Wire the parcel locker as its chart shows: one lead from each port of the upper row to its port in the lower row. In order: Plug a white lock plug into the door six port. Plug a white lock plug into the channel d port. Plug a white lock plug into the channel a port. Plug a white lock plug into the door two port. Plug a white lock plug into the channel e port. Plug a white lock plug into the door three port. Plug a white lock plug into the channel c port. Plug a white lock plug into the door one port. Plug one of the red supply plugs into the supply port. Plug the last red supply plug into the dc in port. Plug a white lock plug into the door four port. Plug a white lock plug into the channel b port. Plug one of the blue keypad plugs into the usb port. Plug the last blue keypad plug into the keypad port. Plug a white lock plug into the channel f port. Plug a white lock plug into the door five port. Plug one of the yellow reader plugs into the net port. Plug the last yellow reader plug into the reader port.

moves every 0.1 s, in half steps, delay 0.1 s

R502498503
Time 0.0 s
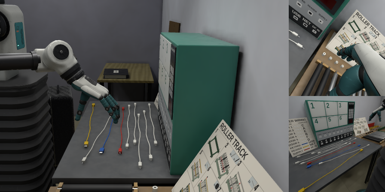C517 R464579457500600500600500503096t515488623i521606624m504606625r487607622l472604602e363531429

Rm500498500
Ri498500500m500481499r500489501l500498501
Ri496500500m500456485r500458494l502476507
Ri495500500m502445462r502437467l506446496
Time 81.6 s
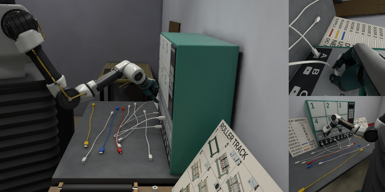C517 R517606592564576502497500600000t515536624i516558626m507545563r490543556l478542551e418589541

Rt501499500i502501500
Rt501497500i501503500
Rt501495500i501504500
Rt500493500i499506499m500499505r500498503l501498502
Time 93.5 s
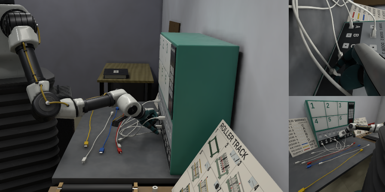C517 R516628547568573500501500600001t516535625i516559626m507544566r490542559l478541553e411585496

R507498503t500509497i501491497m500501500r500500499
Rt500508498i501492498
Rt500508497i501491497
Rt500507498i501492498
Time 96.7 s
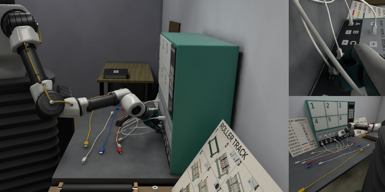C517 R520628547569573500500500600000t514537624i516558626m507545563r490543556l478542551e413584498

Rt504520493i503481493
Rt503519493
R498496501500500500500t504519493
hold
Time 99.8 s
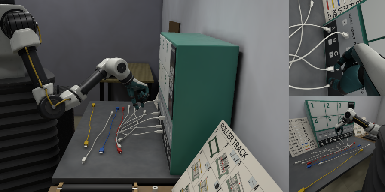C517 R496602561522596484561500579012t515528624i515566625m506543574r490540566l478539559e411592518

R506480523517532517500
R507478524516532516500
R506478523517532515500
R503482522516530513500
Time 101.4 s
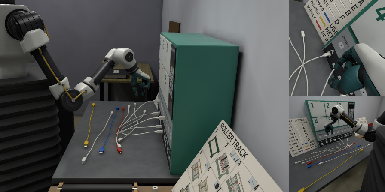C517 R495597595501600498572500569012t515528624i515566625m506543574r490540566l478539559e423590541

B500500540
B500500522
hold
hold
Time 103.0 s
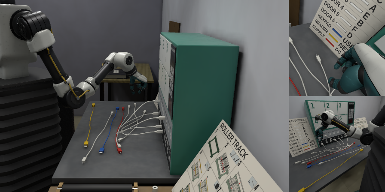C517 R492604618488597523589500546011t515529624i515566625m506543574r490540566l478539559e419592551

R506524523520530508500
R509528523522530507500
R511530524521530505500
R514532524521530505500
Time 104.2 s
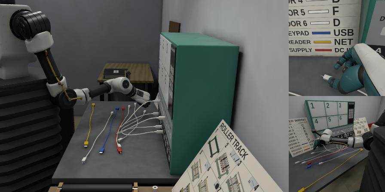C517 R502628634508576564599500488011t515529624i515566625m506543574r490540566l478539559e409594558

hold
hold
hold
R500510514
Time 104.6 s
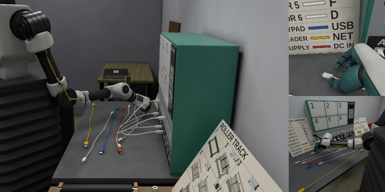C517 R502631634509575565599500486011t515529624i515566625m506543574r490540566l478539559e409594558

R503524529499502498500
R502530528
R499528516
R498516504
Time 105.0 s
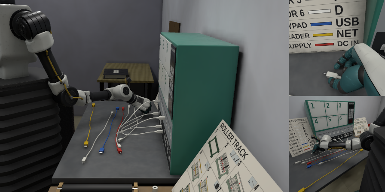C517 R503637639510576564599500485011t515529624i515566625m506543574r490540566l478539559e411592563

R497502499
Rt499500500
Ri500499500
Rt498505500i500495500
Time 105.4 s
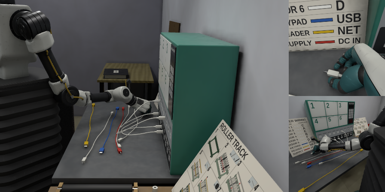C517 R503638639510576565599500485010t516529624i515565625m506543574r490540566l478539559e411592563

hold
Ri500495500
Rt499505500i501495500
Rt499505500i501495500
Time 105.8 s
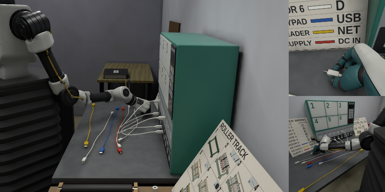C517 R503638639510576565599500485004t517533625i516560626m506543574r490540566l478539559e411592563

Rt499506500i501494500
Rt498505498i500496498
Rt499509496i501492496m501500498r500501498l501500498
Rt500513495i502488495m501500497r500500497
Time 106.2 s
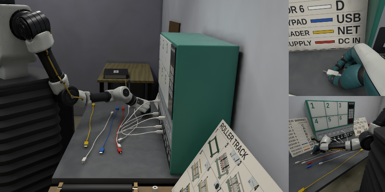C517 R503638639510576565599500485002t517534625i516558625m506543574r490540565l479539559e411592563

Ri502489496l501500497
Rt499512496m500500497r500500497
Rm500500497r500500497l501500498
Rm500500497r500500497l500500498
R500494500t499513496i502487496m500500497r500500497l500500498
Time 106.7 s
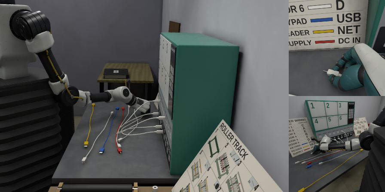C517 R503638639510576565599500485001t517535624i516558625m507543569r491540561l479539555e411592563

R500464500t500518494i503483494m500500497l500500498
R503430498498504501500t500515495i502485495m500500497r500501497l500501498
R511408495495514506500t501513496i502487495m500500497l500501498
R520408491490524510500t501511496i501488495m500500497l500501498
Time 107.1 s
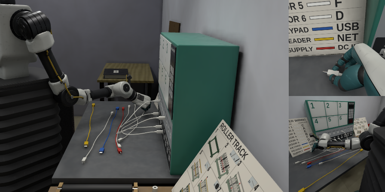C517 R505627638511577563598501481000t516536624i516558626m507543566r491541558l479540553e411592564

R526414489486530512500t502513496i502486495m500501498r499501499
R530428487486532515500t502515495i502485494m500501498l500501499
R525440483489534512500t502517494i502483494m500501499r499501499
R519446475492536510500t502518493i503482493r500502499
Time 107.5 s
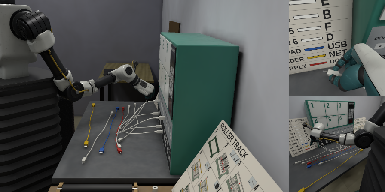C517 R511613635517583553591508460001t516535624i516558625m507545563r490542557l478541551e417587571

R510454469495538506500
R502458464495538503500
R497466463497538502500
R494468460498538501500
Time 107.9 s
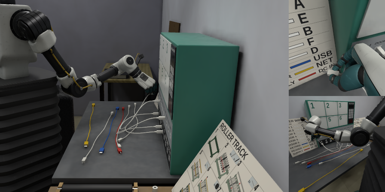C517 R513605627527585545577509436001t516536624i517558626m507545563r490543556l478542551e418585575

R492474460499538498500
R489476456499538496500
R487480456499538496500
R484482455499538496500
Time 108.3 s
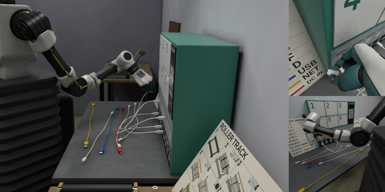C517 R511600618540585536557508418001t516536624i517558626m507545563r490543556l478542551e418585575

R483484454498538494500
R483484454498538494500t503515495i502484494
R481486452498538494500t503517494i502482493
R481486448498538494500
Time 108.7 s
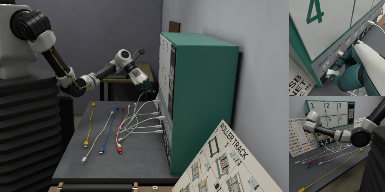C517 R509597608551583523533506406001t517536624i517558626m507545563r490543556l478542551e417585575

R478488440497538492500t502515495i501485494
R475488432496536491500t502516494i502483493
R470496418496530491500t502517494i503482493
R471504408495522489500
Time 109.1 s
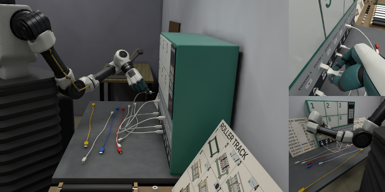C517 R504596593560580507508502400001t518536624i516558625m507545563r490543556l478542551e415588570

R488520411495512489500t501515495i503485494
R508534424496506491500t500513496i502487495
R533540456t499507498i500492497
R544536487
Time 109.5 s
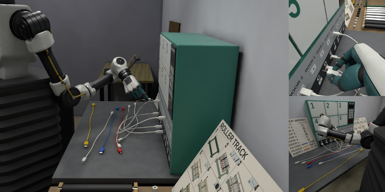C517 R506603577565576501503500400002t518535624i517558625m507545563r490543556l478542551e414593557

R533520502t500509497i501491497
Rt501511496i502489496
Rt500509497i501491497
R496496501502498499500t500508498i501492497
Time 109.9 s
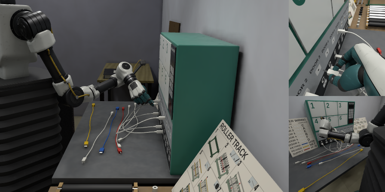C517 R510606577565576501502499400002t518535624i516558625m507545563r490543556l478542551e417592556

hold
hold
R498496501
R498496501
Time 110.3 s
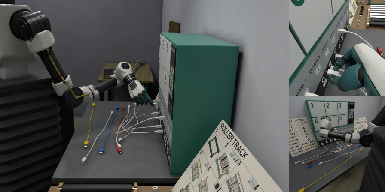C517 R510605577565576502503500400002t518535624i516558625m507545563r490543556l478542551e417592556

R497496502
R497496502
hold
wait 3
R500498500500496500500
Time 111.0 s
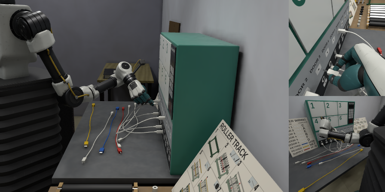C517 R510605577565576502503500400002t518535624i516558625m507545563r490543556l478542551e417592556

R504498499500492500500t499507498i501493498
R508498497501488502500t499506498i501494498m500500501r500500501l500500501
R508498497501488502500m500500502r500499501
R506498498r500499502
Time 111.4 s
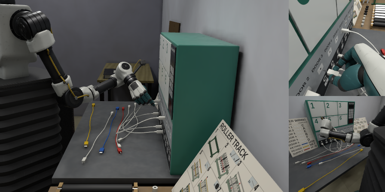C517 R512606577564576507510501401002t517535624i516558625m507545564r490543557l478542552e417592554

R507496500t499505499i501494499l501499501
R508496502m500500501
R508496502m500500501r500500501
R508496502
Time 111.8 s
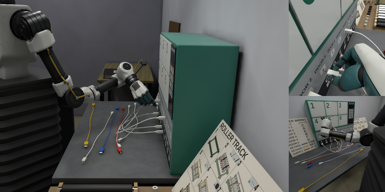C517 R514606577564576508511501401002t516534625i516558626m507545565r490542558l479541553e419592554

R508496502500502500500t501506498i501495498m500500501l500500501
hold
hold
R500496500t502507498i500494498
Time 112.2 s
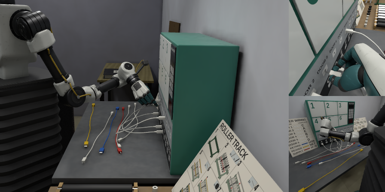C517 R515606577564577507510501401002t515534624i516558625m507545566r490542559l478541553e420591554

Ri501493498l500500499
Rt503509497i502491497m500500498r500500499l500501499
R493496500t503510497i502490497r500501498l500501498
R486496500t503511497i502489496m500500497
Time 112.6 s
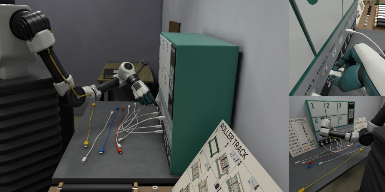C517 R515606577564576507510501401002t516535624i516558625m507545565r490542558l478541552e420591554

Rt502509498i501490497r499501498
Rt500506499i500494498
R496496501t500505499i500495499m499500501r500499501l501500501
Rm499500503r500499502
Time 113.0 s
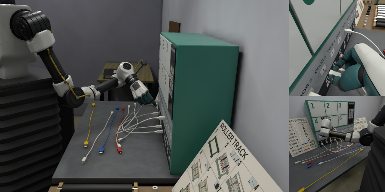C517 R514606577564576507510501401002t517534625i516558625m507545563r490543557l478542552e419592554

Rl501499502
R498496501501500504500r500500501
R500496500501500512500
R502494499500500514500
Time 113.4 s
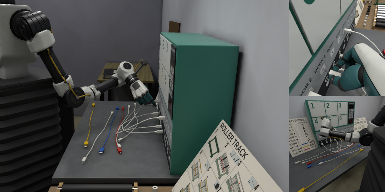C517 R513606577561579507510502401002t517534625i516559626m506545566r490542559l479541553e420591554

R502492499499502513500
R502494499498502508500
R503496501
R507496500
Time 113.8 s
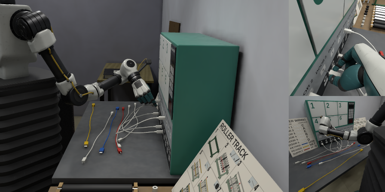C517 R514606577556583506509501400002t517534625i516559626m506545566r490542559l479541553e423590555

R510496500
R508496502
R506496501503502501500
hold
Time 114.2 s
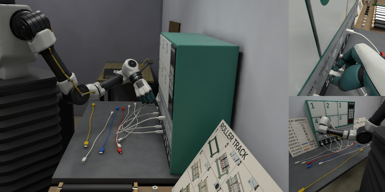C517 R516605577556583507509502400002t516534625i516559626m506545566r490542559l479541553e425589556

hold
Ri501494498m500499501r500500501
Rt502507498i501493497r500499500
R501498502t502511497i502489496m501500500
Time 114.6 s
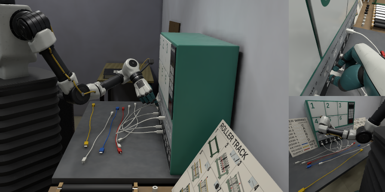C517 R516605577556583507508503400002t516534625i516558625m506544567r490542559l479541553e425589556

R503498501t503519493i503482493m500500499r500500499
R506496501500502500500i503482493m500501498r500501498l500501499
R507496503503504501500t503523491i504479491m500501498l500501498
R509496503504508499500t504525489i505475488m500501498r500501498
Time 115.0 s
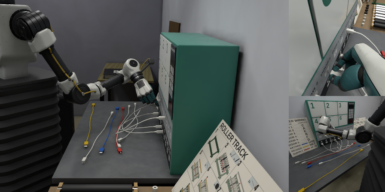C517 R517605577555583507507504400001t516536624i516558625m506545565r490542558l478541552e426588556

R509498503506508498500t505528487i506472486m500500498
R509498503507508500500t505531485i506469483
R509496503506508501500t506532484i507468482
R512498504506510501500l500500499
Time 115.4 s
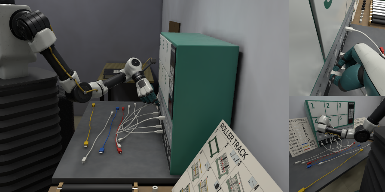C517 R518605578556583507501508400000t515537624i516558625m507545563r490543557l478541551e428587557

R513498505504508499500r499500499
R513498505504504499500
R515498504
R517500503502500499500
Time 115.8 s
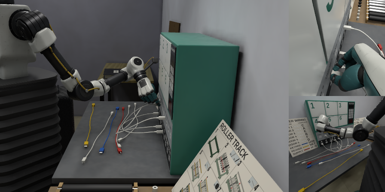C517 R519605578555583507497510401000t514538623i516559625m507545563r489543556l478541551e430585558

R518500505
R515500504
hold
R515500504501500497500t506531484
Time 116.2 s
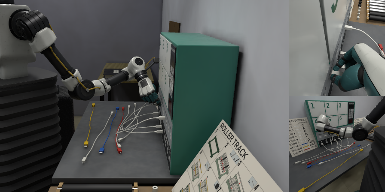C517 R520605578555583507496510401000t514538623i516559625m507545563r489543556l478541551e431585559

hold
hold
R509500503496492498500t505528486i506469484
R504500502491484497500t505525489i505473487r500501500
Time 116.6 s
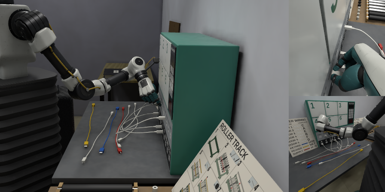C517 R520605578555583506497509400000t513538623i516559625m507545563r489543556l478541551e430585559

R499500498488480496500t505522491i505475489
R496500498488482496500t503520492i504478490
R492500498492488498500t502519493i504479492
R490500500t501518493i503481492
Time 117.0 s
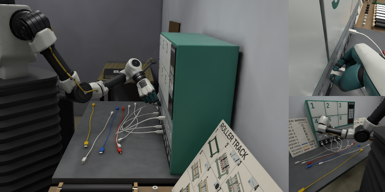C517 R519606577555583507509502400000t517536624i519558625m507545563r490543556l478541551e427588556

Rt498518493i500482492
R496496501t497518493i500483493
Rt499517494
hold
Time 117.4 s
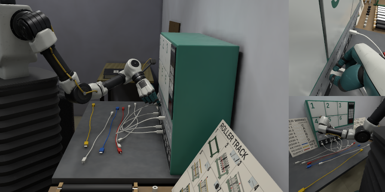C517 R519605577556583507509502400001t516536624i516558625m507545563r490543556l478541551e426588556

Rt499513496i502487496
Rt500505499i501496499
Rt500499500i500501500
Rt500497500i500503500
Rt499495499i499505499
Rt499494500i499506500m500499505r500498503l500499504
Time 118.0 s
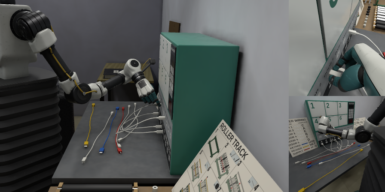C517 R518605577556583507509502400006t516532624i516561625m507545563r490543556l478541551e426588556

Rt499496500i499504500m500499504r500499503l500499503
Rm500499508r500498506l501498506
R496492501r500499503l501499503
R482466502497494499500m500501504r500500502
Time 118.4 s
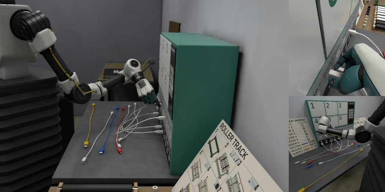C517 R518605577556583507509502400011t515529624i515566625m507543571r490541561l478539556e426588556

R467436506496486501500m500500502r500500502l500500502
R472416509494474502500m500500502
R484412511489466502500r500500502
R493428507487464506500m499500502r500500502l501500502
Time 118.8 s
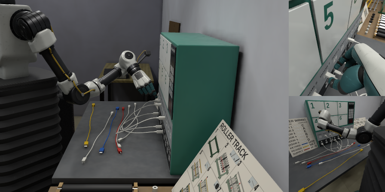C517 R514591579553584512526497403011t515528624i515566625m507543573r490541563l478539558e425589556

R494450502488464511500
R492472496489466515500
R490486492488466518500r500499501
R489498488488468518500
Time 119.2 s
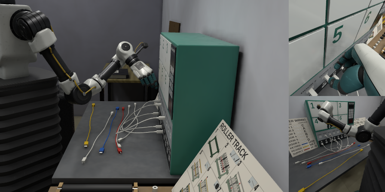C517 R512584579541590516550493413011t515528624i515566625m506543574r490541565l479539559e428588552

R488506486486468519500
R485512486484470519500
R485514486482470520500
R487518485482470520500
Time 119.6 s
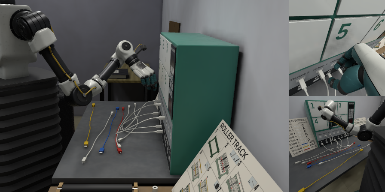C517 R509587576524596513569493428011t515528624i515566625m506543574r490540566l479539559e429588545

R486520483481470518500
R486524483481472518500
R483526483478472518500
R483528483477472516500
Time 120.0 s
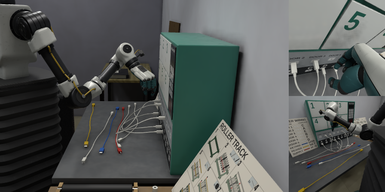C517 R506593571509600502583494445011t515528624i515566625m506543574r490540566l479539559e429589539

R480530482476474514500
R478532481474476515500
R475534481471476515500
R471536479470480513500
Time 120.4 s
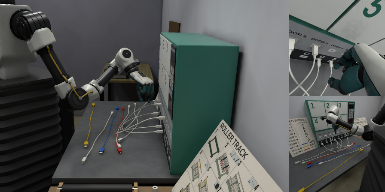C517 R502600567499599484592495462011t515528624i515566625m506543574r490540566l479539559e425590537

R466544475469482514500
R458548471466488514500
R451552468464494515500
R446554467466506514500
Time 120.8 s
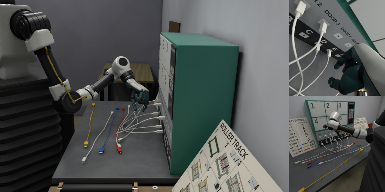C517 R493610560492592461596497472011t515528624i515566625m506543574r490540566l479539559e417594537

R443554467469516514500
R443558467469520514500
R446562467471520515500
R459566475479514512500
